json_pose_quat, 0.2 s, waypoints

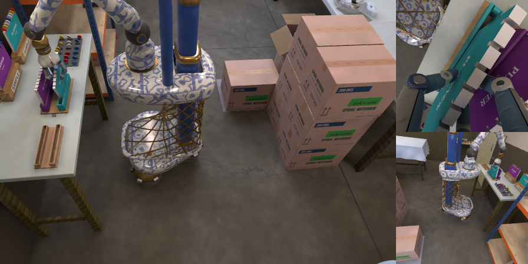R 450 59 879, -8 4 -100, 100 4 -7, 6, tips 0 -14 146, 4 8 142, -7 8 143. Base. Camera -19 1178 1915, -12 -58 -80, -99 12 6
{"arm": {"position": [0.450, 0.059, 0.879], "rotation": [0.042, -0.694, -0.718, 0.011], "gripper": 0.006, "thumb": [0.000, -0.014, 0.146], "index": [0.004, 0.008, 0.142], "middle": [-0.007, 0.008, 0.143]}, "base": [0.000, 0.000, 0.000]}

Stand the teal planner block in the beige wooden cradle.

{"arm": {"position": [0.449, 0.058, 0.864], "gripper": 0.000, "thumb": [0.000, 0.004, 0.136], "index": [-0.008, -0.004, 0.132], "middle": [0.006, -0.003, 0.133]}}
